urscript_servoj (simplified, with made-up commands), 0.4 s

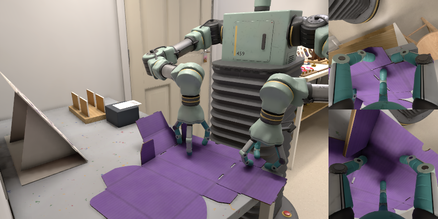R joints 73 15 -86 89 108 -107 17, 496 -23 18, 0 1 -100, 0 100 1, 84, tips 0 -50 147, 44 25 147, -43 25 147. L joints 60 45 -72 108 105 -103 1, 454 197 5, 0 -14 -99, 0 99 -14, 40, tips 0 28 132, 24 -14 133, -24 -14 133. Torso joints 370. Base. Camera 1122 420 416, -70 -63 -33, -66 75 -3
right: servoj([1.2659, 0.2664, -1.4945, 1.5476, 1.8773, -1.8717, 0.2975])
right: rq_move(104)
right: set_thumb([0.000, -0.050, 0.147])
right: set_index([0.044, 0.025, 0.147])
right: set_middle([-0.043, 0.025, 0.147])
left: servoj([1.0441, 0.7846, -1.2652, 1.8851, 1.8278, -1.7897, 0.0187])
left: rq_move(184)
left: set_thumb([0.000, 0.028, 0.132])
left: set_index([0.024, -0.014, 0.133])
left: set_middle([-0.024, -0.014, 0.133])
set_torso([0.370])
set_base([0.000, 0.000, 0.0000])

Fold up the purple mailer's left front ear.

right: servoj([1.2548, 0.2602, -1.5047, 1.5403, 1.8589, -1.8702, 0.2995])
right: rq_move(107)
right: set_thumb([0.000, -0.049, 0.147])
right: set_index([0.041, 0.027, 0.147])
right: set_middle([-0.042, 0.026, 0.147])
left: servoj([1.0564, 0.7645, -1.2758, 1.8887, 1.8305, -1.7965, 0.0470])
left: set_thumb([0.000, 0.027, 0.132])
set_base([0.000, 0.000, 0.0001])
